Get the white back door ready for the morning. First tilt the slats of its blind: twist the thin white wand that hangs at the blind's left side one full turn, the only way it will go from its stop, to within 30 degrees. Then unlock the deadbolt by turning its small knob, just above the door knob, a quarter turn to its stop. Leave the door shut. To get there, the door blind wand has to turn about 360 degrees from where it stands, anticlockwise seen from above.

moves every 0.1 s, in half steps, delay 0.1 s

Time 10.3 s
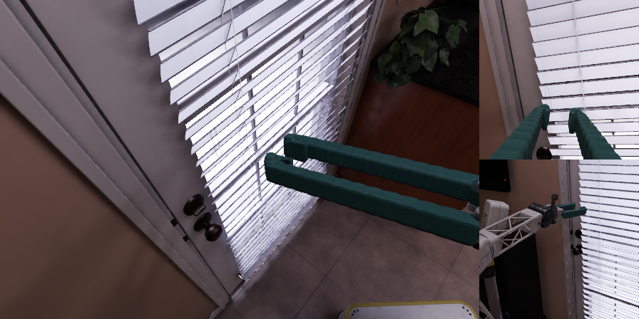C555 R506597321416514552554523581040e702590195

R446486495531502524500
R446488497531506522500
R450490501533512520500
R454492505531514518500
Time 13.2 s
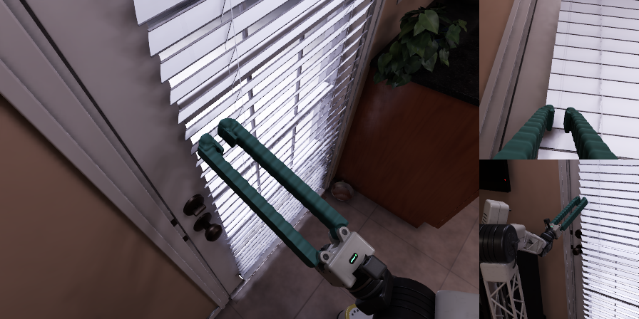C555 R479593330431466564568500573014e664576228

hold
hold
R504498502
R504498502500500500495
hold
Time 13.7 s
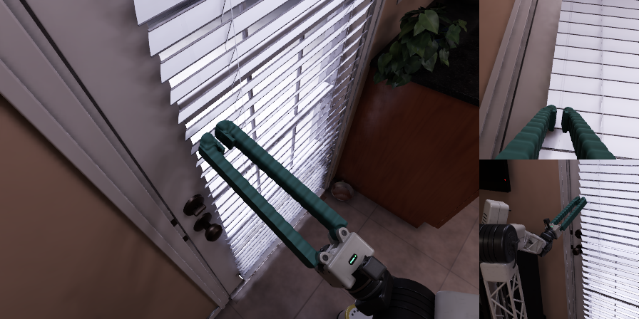C555 R479593330431466564568500573011e664576228

hold
hold
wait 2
R502498502500492500500
R500498500500482500500
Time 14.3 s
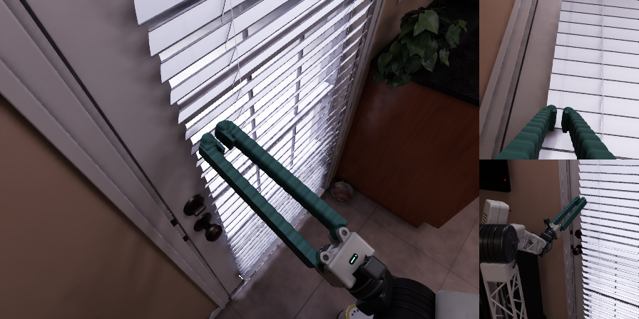C555 R479593330431466563567500574011e664576227

R502496500500478500500
R502496502498484500500
R502496502498484500500
R500496500498480500500
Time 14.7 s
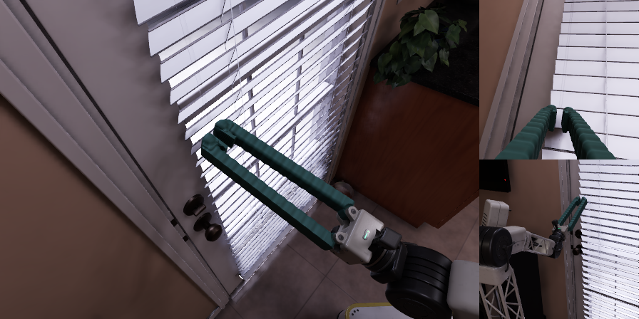C555 R479593330420466549552499585011e666577220

R502496500498482500500
R500496502498486502500
R498496500500482502500
R500496502500478502500
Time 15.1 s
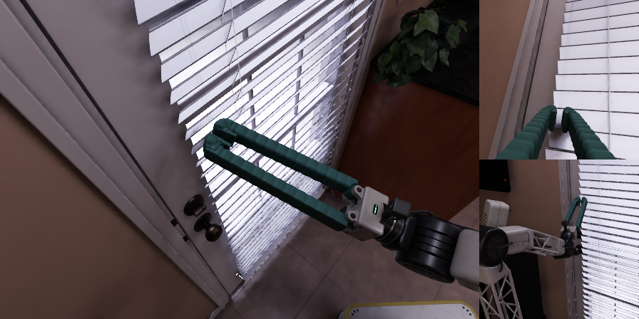C555 R479593330412466533536500593011e660576218

R500496504500478502500
R498494502498478502500
R498496502498476502500
R498496500500478502500
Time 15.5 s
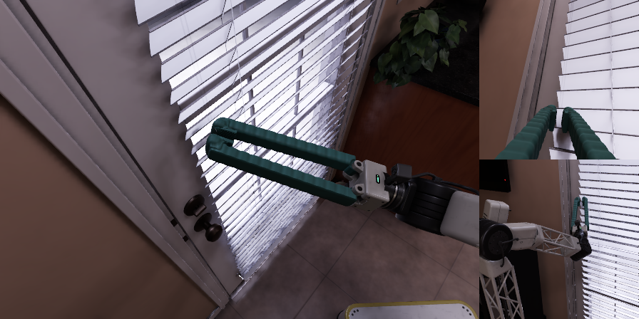C555 R480594330407467514515499599011e650575225

R498496500500484504500
R498496500498494504500
hold
hold
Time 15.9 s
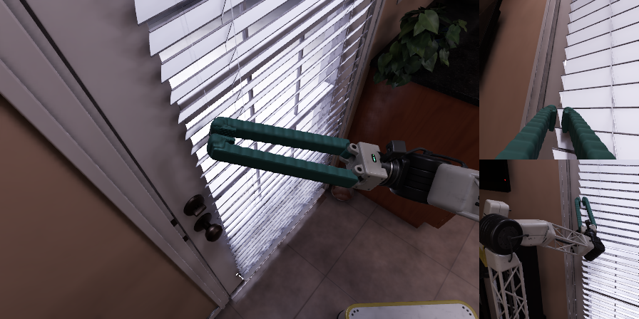C555 R479594330406466505505500600011e646575230

R500496498500500500510
R500496500500500500507
hold
hold
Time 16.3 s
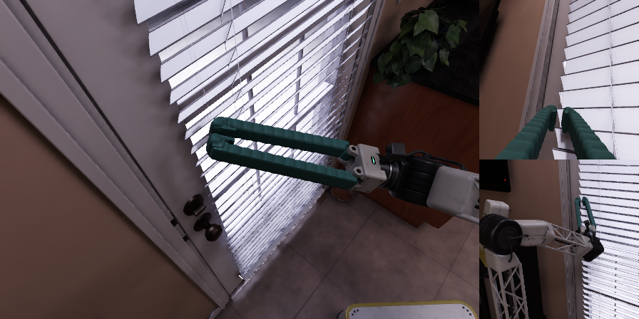C555 R479594330406466505505500600011e646575230

hold
hold
hold
R500500500500508500500
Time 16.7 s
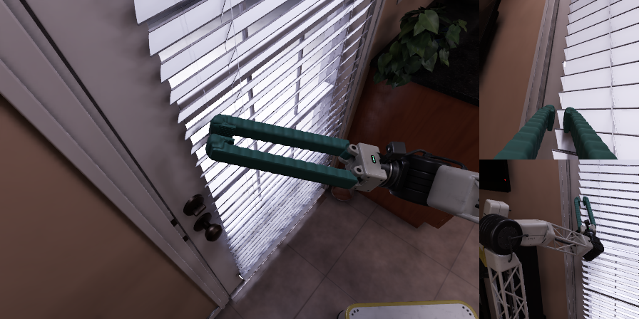C555 R479593330406466505505500600018e646575230

R500500500500516500500
R500498498500524500503
R500500500500530500500
R502498498500532500500
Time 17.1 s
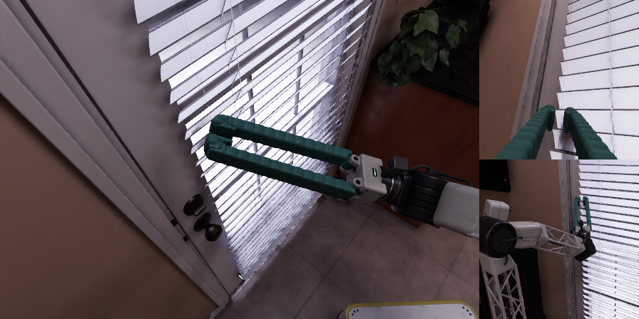C555 R479593330408465520521500598018e653575222

R502500500500530498500
R502500500498528498500
R500500498498526498500
R500500498500526498500
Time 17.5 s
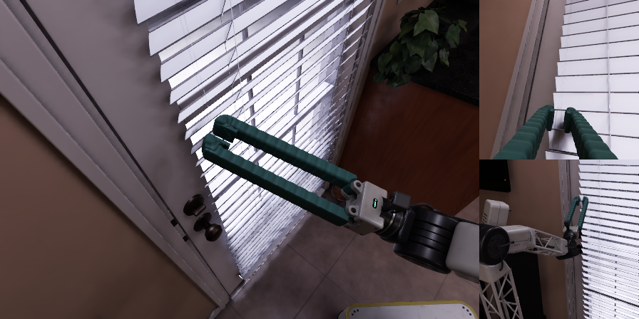C555 R479593330415465539541500591021e663576219

R500500500500524498500
R500500500500524500500
R500498500500524500500
R500500500500524500500
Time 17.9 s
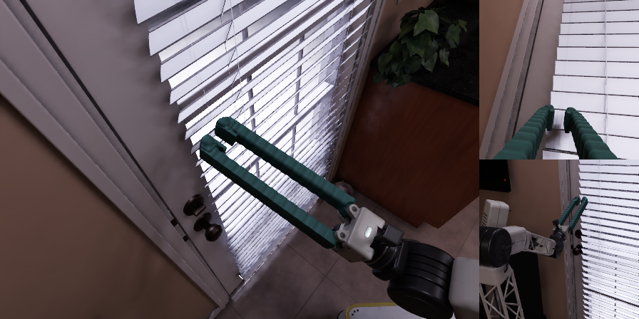C555 R479593330423465554557500582021e666577223

R502498502500524500500
R500500502500524500500
R500500502500526500500
R500500500500526500500
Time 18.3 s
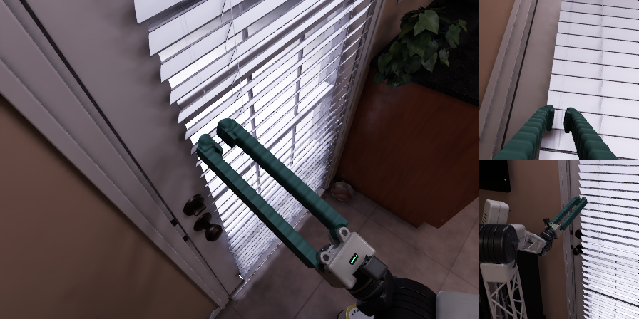C555 R479593330434466567572500570021e662576229

R502502500500522500500
hold
R500498502502504502500
hold
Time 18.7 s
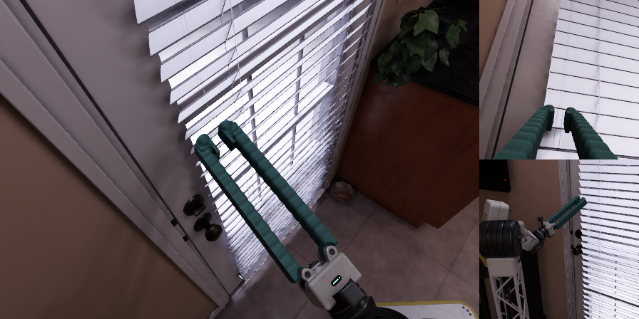C555 R479593330442466574578500562021e656575232

R500500500500500500486
hold
hold
hold
